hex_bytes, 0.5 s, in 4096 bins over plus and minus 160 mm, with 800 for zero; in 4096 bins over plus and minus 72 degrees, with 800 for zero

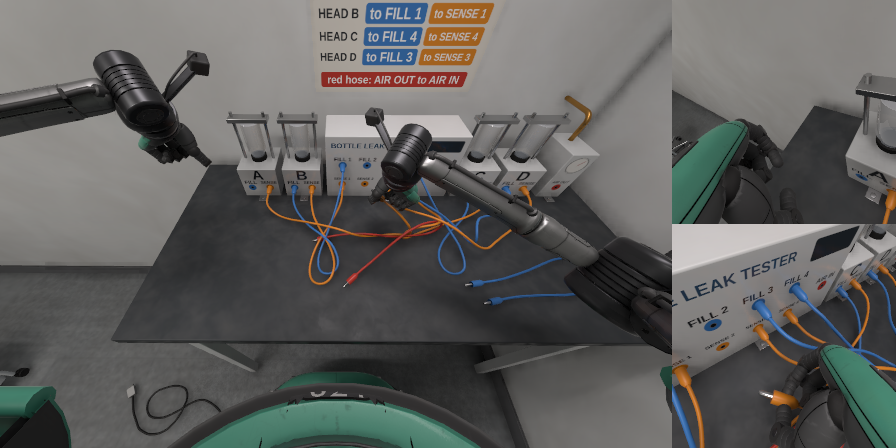R 101 397 391, -41 90 16, 81 28 51, 1, tips 17 35 105, 19 57 107, 7 45 62, -10 43 56, -22 42 50. L -297 303 423, 16 96 21, 82 0 -58, 14, tips 17 -27 106, 17 -67 107, 7 -44 74, -10 -40 66, -21 -39 60. Base. Head 0 47. Camera 1351, 0 78 63, 100 0 0

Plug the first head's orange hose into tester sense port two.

8E08DBAA074A904ACAFFF8027FB81780180D825800800800800800800800800800800800800800800800DA9800800800800800800800800800800800800800800800800800800800800
